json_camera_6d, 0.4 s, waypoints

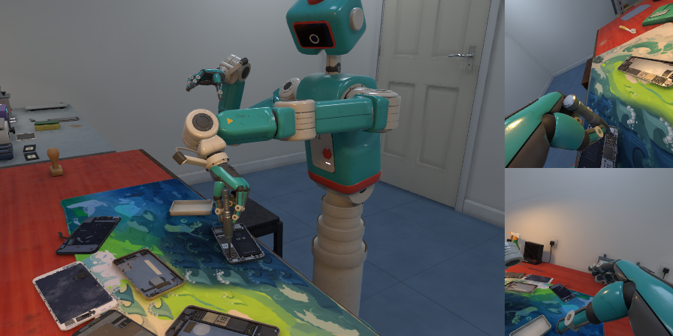R -112 -187 922, -4 82 -57, -86 -32 -40, 63, tips 10 -8 81, 14 69 82, 3 70 83, -8 70 80, -19 69 68. L -39 83 626, -10 99 0, -90 -9 42, 5, tips 10 -20 82, 10 -40 83, 4 -30 43, -6 -28 38, -14 -27 35. Camera 1108, -1 -95 -31
{"right": {"position": [-0.112, -0.187, 0.922], "rotation": [0.506, -0.476, -0.719, -0.862, -0.317, -0.396], "gripper": 0.063, "thumb": [0.010, -0.008, 0.081], "index": [0.014, 0.069, 0.082], "middle": [0.003, 0.070, 0.083], "ring": [-0.008, 0.070, 0.080], "little": [-0.019, 0.069, 0.068]}, "left": {"position": [-0.039, 0.083, 0.626], "rotation": [-0.419, -0.044, -0.907, -0.902, -0.095, 0.422], "gripper": 0.005, "thumb": [0.010, -0.020, 0.082], "index": [0.010, -0.040, 0.083], "middle": [0.004, -0.030, 0.043], "ring": [-0.006, -0.028, 0.038], "little": [-0.014, -0.027, 0.035]}}

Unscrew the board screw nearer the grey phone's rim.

{"right": {"position": [-0.112, -0.187, 0.922], "rotation": [0.507, -0.475, -0.719, -0.861, -0.319, -0.397], "gripper": 0.063, "thumb": [0.010, -0.008, 0.081], "index": [0.014, 0.069, 0.082], "middle": [0.003, 0.070, 0.083], "ring": [-0.008, 0.070, 0.080], "little": [-0.019, 0.069, 0.068]}, "left": {"position": [-0.041, 0.079, 0.625], "rotation": [-0.462, -0.053, -0.885, -0.878, -0.116, 0.465], "gripper": 0.000, "thumb": [0.011, -0.030, 0.079], "index": [0.012, -0.031, 0.080], "middle": [0.004, -0.030, 0.043], "ring": [-0.006, -0.028, 0.037], "little": [-0.014, -0.027, 0.035]}}
